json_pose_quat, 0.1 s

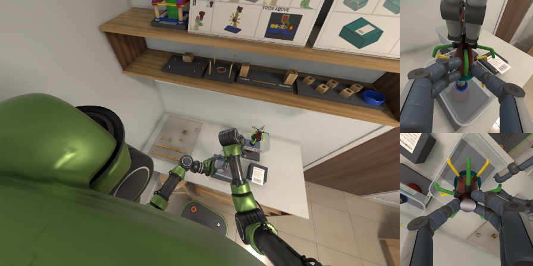R 483 26 294, 0 0 -100, -81 59 0, 15, tips 0 -16 144, 12 16 146, -12 16 146. L 423 55 264, 80 -47 -37, -50 -86 0, 15, tips 0 17 145, 12 -16 147, -12 -15 146. Base. Camera 94 35 1019, 48 26 -83, 48 -88 0
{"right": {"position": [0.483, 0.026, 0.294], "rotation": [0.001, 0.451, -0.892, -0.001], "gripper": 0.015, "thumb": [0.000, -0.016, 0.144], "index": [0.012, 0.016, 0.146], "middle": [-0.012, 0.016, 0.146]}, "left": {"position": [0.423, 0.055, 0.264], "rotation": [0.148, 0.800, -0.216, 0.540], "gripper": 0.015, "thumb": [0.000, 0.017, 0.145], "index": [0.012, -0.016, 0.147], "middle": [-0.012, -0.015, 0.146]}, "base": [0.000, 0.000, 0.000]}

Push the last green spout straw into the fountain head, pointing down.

{"right": {"rotation": [0.000, 0.451, -0.893, 0.001], "gripper": 0.000, "thumb": [0.000, 0.005, 0.134], "index": [0.012, -0.002, 0.139], "middle": [-0.012, -0.002, 0.139]}, "left": {"position": [0.420, 0.056, 0.265]}}
